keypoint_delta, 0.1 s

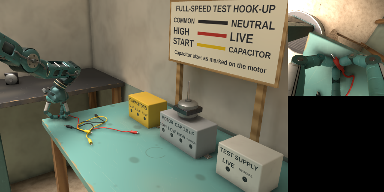R -401 501 1154, -3 100 2, 88 2 47, 13, tips 0 -14 135, 15 8 136, -11 7 135. Base. Camera 1341, 0 32 95, 100 0 0

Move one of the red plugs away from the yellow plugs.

R500501499504500503496500499t500496500i499499498m497502500 B500500500
